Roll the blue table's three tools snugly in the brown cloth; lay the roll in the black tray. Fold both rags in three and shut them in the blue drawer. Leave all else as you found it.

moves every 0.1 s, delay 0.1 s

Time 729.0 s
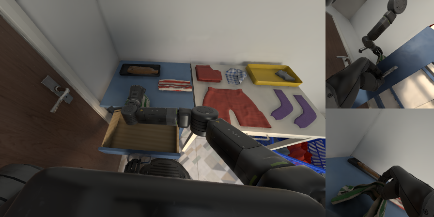C557 R462627359499579561503439579000t517546621i519560626m505556625r487551622l473553610e540596296 L467672270507545589495589455000t515459624i520448625m504450625r487448622l472447609e412615201 E505555

hold
hold
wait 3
R502499492e502508495
R504499485499501499500e504514491
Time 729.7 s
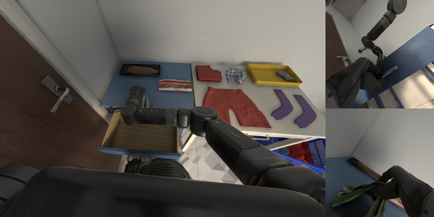C557 R462627359500579562504439579000t517546621i519560626m505556625r487551622l473553610e540596296 L467672270507545589495589455000t515459624i520448625m504450625r487448622l472447609e412615201 E505555

R505499480
R505499480499502499500
R504499480
R504500480499502499500
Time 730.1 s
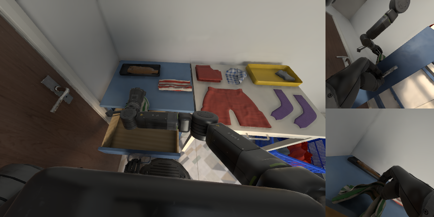C557 R463627352501580561504439579000t517546621i519560626m505556625r487551622l473553610e541600293 L467672270507545589495589455000t515459624i520448625m504450625r487448622l472447609e412615201 E505555

R505499481
R505499481499502499500
R505499481e501509492
R503499481499501500500e500513488
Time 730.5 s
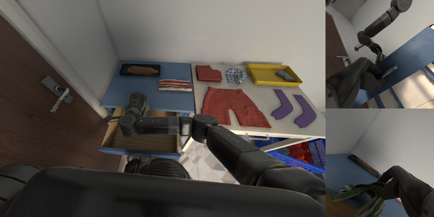C557 R465627345503580560505440580000t517546621i519560626m505556625r487551622l473553610e542602291 L467672270507545589495589455000t515459624i520448625m504450625r487448622l472447609e412615201 E505555

R504503481499501500500e501514487
R505507481e502516486
R505509482e503517483
R505509482e503516484
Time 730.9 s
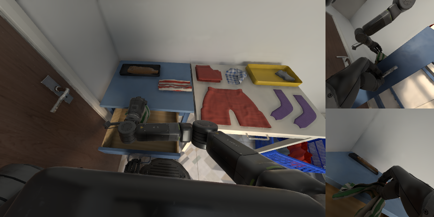C557 R466629337504581559506441581000t517546621i519560626m505556625r487551622l473553610e543608287 L467672270507545589495589455000t515459624i520448625m504450625r487448622l472447609e412615202 E505555

R505509482e504516483
R505510483e503516482
R504512489e502513484
R502515494e502508490
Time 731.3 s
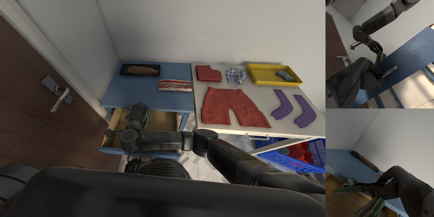C557 R468633330504581559506441581000t517546621i519560626m505556625r487551622l473553610e544614280 L467672270507545589495589455000t515459624i520448625m504450625r487448622l472447609e412615202 E505555

R501517498
R501518498
R502517498e501507489
R502517498e501510485
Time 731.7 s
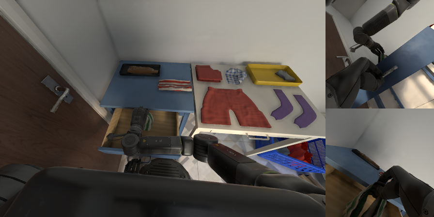C557 R468639328504581559506441581000t517546621i519560626m505556625r487551622l473553610e544617277 L467672270507545589495589455000t515459624i520448625m504450625r487448622l472447609e412615202 E505555

R501517498e500509486
R501516499
R501510499
hold
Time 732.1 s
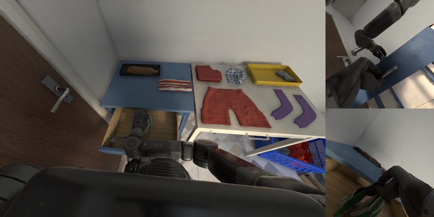C557 R469646328505581559506441581000t517546621i519560626m505556625r487551622l473553610e544620272 L467672270507545589495589455000t515459624i520448625m504450625r487448622l472447609e412615202 E505555

R501500500
hold
hold
hold
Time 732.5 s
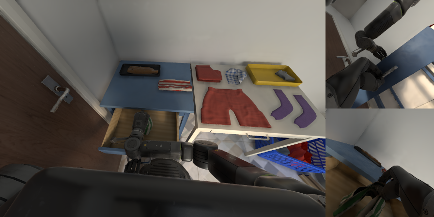C557 R469647327504581559506441581000t517546621i519560626m505556625r487551622l473553610e544620271 L467672270507545589495589455000t515459624i520448625m504450625r487448622l472447609e412615202 E505555

hold
R501499501
hold
Lr501507497l503507498
